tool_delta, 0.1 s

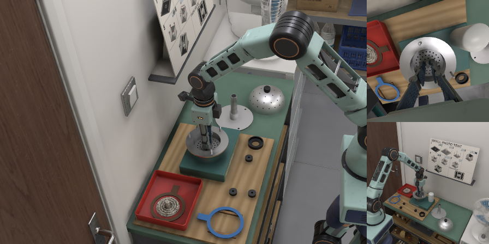R -21 1220 1147, 0 100 0, 32 0 95, 17. Base. Camera 2188, -6 70 71, 100 8 0

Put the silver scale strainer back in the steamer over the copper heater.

R500500500500500500512
